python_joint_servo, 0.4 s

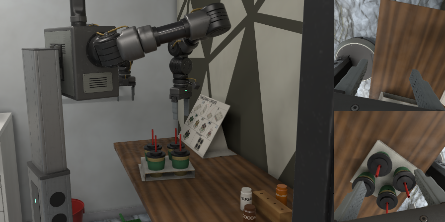R joints 109 30 -118 132 -65 1 74, 399 -213 287, 0 0 -100, -91 -41 0, 80. L joints 108 51 -117 128 -73 1 54, 414 331 284, 0 0 -100, 93 -36 0, 70. Torso joints 885. Base. Camera -501 -1474 614, 54 82 -20, 83 -55 -1
right.servo_j([1.909, 0.526, -2.066, 2.306, -1.142, 0.015, 1.285])
right.gripper.move(0.080)
left.servo_j([1.880, 0.887, -2.035, 2.230, -1.278, 0.022, 0.935])
left.gripper.move(0.070)
torso.move(0.885)
base.move(0.000, 0.000, 0.000)

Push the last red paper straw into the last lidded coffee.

right.servo_j([1.964, 0.792, -2.147, 2.252, -1.184, 0.039, 0.963])
left.servo_j([1.882, 0.888, -2.035, 2.229, -1.280, 0.024, 0.934])
torso.move(0.884)
